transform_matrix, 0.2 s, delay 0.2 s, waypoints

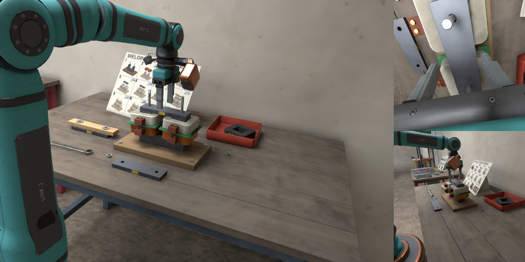R 602 67 189, -1 0 -100, 99 16 -1, 68. Camera -224 -523 520, 81 44 -39, 51 -86 8
matrix: -0.161 0.987 -0.008 0.602 0.987 0.161 -0.001 0.067 0.001 -0.008 -1.000 0.189; gripper: 0.068

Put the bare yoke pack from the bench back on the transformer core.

matrix: -0.164 0.986 0.004 0.518 0.986 0.164 -0.002 0.065 -0.003 0.004 -1.000 0.190
